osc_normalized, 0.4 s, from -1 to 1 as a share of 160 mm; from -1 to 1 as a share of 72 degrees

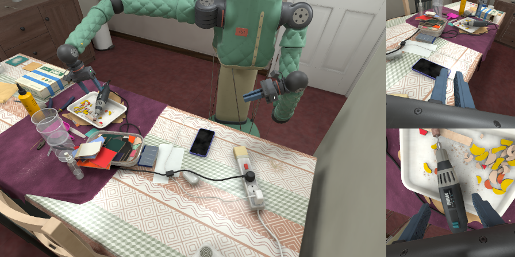R 503 -798 111, 0 29 -96, 1 -96 -29, 72. L 612 -32 215, 10 -91 -40, -99 -8 -7, 13. Camera 1434 -178 847, -69 -7 -72, -11 99 0

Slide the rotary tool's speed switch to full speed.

[-0.001, 0.027, -0.087, -0.002, 0.000, 0.005, -0.25, -0.001, 0.003, 0.001, 0.000, 0.000, 0.000, 0.76]
